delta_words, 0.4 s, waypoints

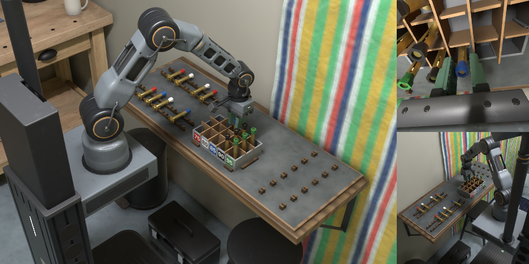R 140 1111 1365, -1 100 -1, -66 1 75, 23. Base. Camera 1216, 1 65 76, 100 -1 0

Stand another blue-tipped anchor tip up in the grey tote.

R left 11 up 39 away 9 tipaway 0 B500500500
